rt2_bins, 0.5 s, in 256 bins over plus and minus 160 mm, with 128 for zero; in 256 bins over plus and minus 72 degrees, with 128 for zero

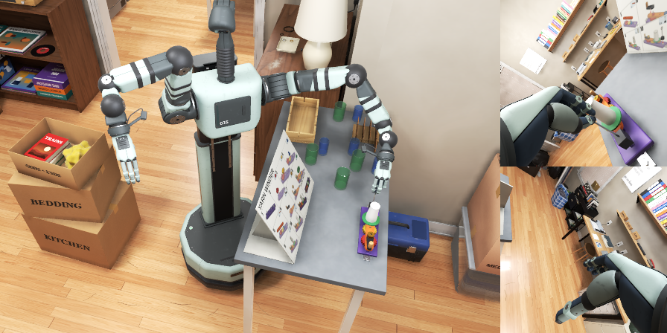R 382 -410 406, 0 0 -100, 100 0 0, 81, tips 13 -10 103, 18 89 104, 3 90 105, -11 90 102. L 524 442 135, 30 -19 -93, -76 54 -36, 0, tips 12 -34 104, 21 -42 105, 4 -42 105, -8 -36 47. Base. Camera 1402 -415 1382, -66 25 -71, 35 94 1

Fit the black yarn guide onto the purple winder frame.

0 128 128 128 128 128 128 0 128 128 128 128 128 128 128 128 128 128 128 128 128 128 116 128 128 128 255 128 128 128 128 128 128 128 128 128 128 128 128 128 128 128
